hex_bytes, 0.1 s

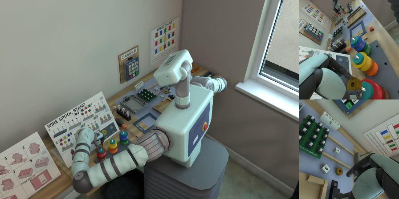R 127 1341 1581, 17 98 5, -30 0 95, 25, tips 13 13 104, 13 65 105, 5 37 63. L -265 1306 1075, 0 100 1, -36 1 -93, 13, tips 13 -21 104, 13 -56 105, 6 -38 53. Base. Camera 1441, 0 67 74, 100 0 0

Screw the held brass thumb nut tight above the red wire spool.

75289D83081E8318E5AFE800800800800800800800800800800800800800800800FFF800800800800800800800800800800800800
